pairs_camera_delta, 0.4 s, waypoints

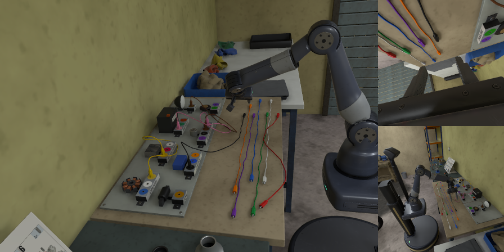R 238 -117 1394, 27 24 93, -95 -7 29, 56. Base. Camera 684, -11 -88 -46

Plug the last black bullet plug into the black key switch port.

position x=+6 y=+0 z=+15 rotation rx=+1.5 ry=-0.5 rz=-2.5 | base forward=+0 left=+0 turn_left=+0.0
